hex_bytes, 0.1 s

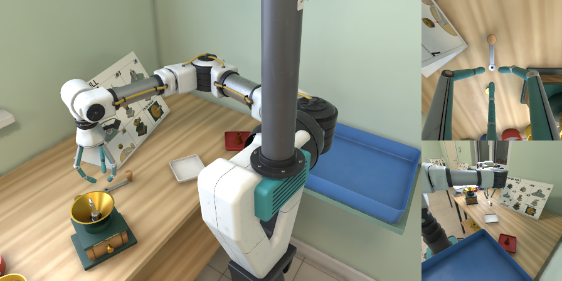R -344 717 735, 0 100 0, 10 0 -100, 38, tips 0 -25 199, 22 12 199, -23 13 200. Base. Camera 788, 0 61 79, 100 0 0

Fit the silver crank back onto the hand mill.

7F9802805800800800D3780079C82389885282478B83E824800800800
